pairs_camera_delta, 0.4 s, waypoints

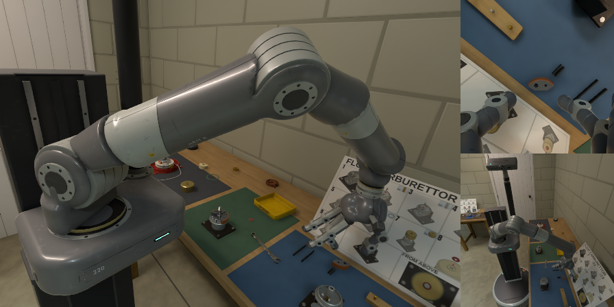R 344 263 695, -8 92 38, -98 -14 14, 60, tips 0 -43 176, 30 114 166, 0 40 178, -30 122 159. Base. Camera 1418, 8 -92 -37

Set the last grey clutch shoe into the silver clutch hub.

position x=-12 y=+48 z=+22 rotation rx=+0.2 ry=-4.3 rz=+0.2 grip=+1 thumb thumb_x=+0 thumb_y=-1 thumb_z=+0 index index_x=+0 index_y=+6 index_z=-5 middle middle_x=+0 middle_y=+0 middle_z=+0 ring ring_x=+0 ring_y=+3 ring_z=-3 | base forward=+0 left=+0 turn_left=+0.0
